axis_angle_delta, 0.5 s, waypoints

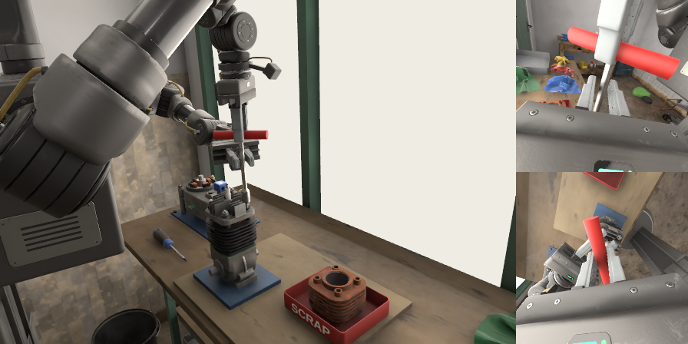R 417 3 379, 0 0 -100, -68 -73 0, 19. L 414 -7 323, -22 -97 0, -97 22 0, 22. Base. Camera 98 -724 565, 41 85 -32, 89 -46 -6

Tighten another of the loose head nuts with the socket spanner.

right position: 0.0 -0.1 -0.5; gripper: 0.0
left position: 0.0 0.0 0.0; rotation: -0.91 -0.37 -0.17 0.4
base: 0.0 0.0 0.0
